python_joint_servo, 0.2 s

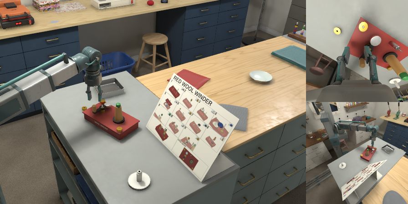R joints 55 98 110 110 0 -98 -33, 435 -552 112, 1 0 -100, -38 -92 0, 40. Torso joints 635. Base. Camera -911 -515 986, 80 -20 -56, -22 -98 4
arm.servo_j([0.963, 1.711, 0.110, 0.110, 0.004, -1.707, -0.571])
arm.gripper.move(0.040)
torso.move(0.635)
base.move(0.000, 0.000, 0.000)

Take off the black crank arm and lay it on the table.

arm.servo_j([1.014, 1.719, 0.114, 0.114, -0.001, -1.719, -0.210])
